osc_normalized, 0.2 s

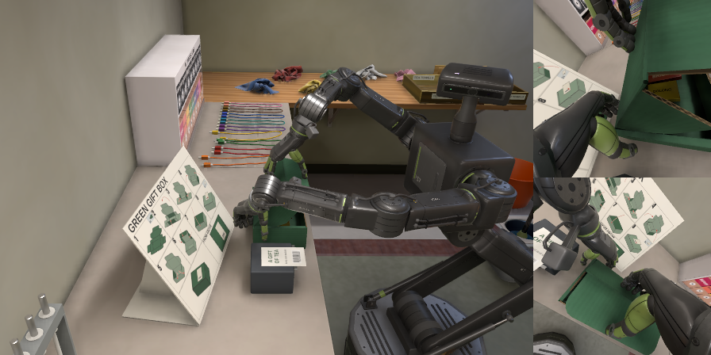R 533 -18 183, -22 2 -98, 97 -12 -22, 77, tips 15 -1 125, 21 91 125, 4 92 125, -12 89 122, -27 90 109. L 637 53 60, -9 -3 -100, -41 91 1, 68, tips 15 -5 125, 21 -88 125, 4 -88 125, -13 -89 122, -27 -89 109. Base. Camera 779 1073 804, -14 -86 -49, -99 15 2

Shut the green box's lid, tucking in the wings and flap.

[-0.027, 0.003, -0.059, -0.029, -0.215, -0.001, -0.39, 0.000, 0.017, 0.001, 0.000, -0.016, 0.001, 0.003, -0.012, 0.000, 0.000, -0.007, 0.000, 0.003, -0.018, 0.004, 0.000, -0.002, -0.001, 0.000, 0.000, 0.000, -0.41, 0.000, 0.000, 0.000, -0.001, 0.008, 0.000, 0.000, 0.000, 0.000, 0.000, 0.000, 0.000, 0.000, -0.009, -0.003, 0.000, 0.000, 0.000]
